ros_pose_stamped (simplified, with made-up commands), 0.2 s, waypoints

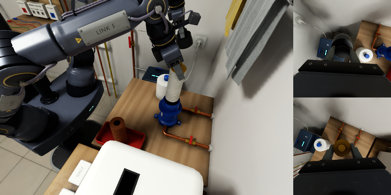R 569 157 302, 38 26 -89, 57 -82 0, 53. L 497 466 288, 32 19 -93, 28 -95 -10, 43. Camera 641 -250 615, -27 60 -75, 90 43 2
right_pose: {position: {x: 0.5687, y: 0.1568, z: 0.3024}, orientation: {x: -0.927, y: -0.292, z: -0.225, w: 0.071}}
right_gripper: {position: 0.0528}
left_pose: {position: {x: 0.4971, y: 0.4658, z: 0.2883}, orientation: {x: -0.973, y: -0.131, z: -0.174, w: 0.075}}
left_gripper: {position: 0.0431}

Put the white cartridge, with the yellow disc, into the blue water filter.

right_pose: {position: {x: 0.5689, y: 0.1571, z: 0.2976}, orientation: {x: -0.927, y: -0.292, z: -0.226, w: 0.072}}
right_gripper: {position: 0.0397}
left_pose: {position: {x: 0.4972, y: 0.4657, z: 0.2885}, orientation: {x: -0.973, y: -0.131, z: -0.174, w: 0.075}}
left_gripper: {position: 0.0300}
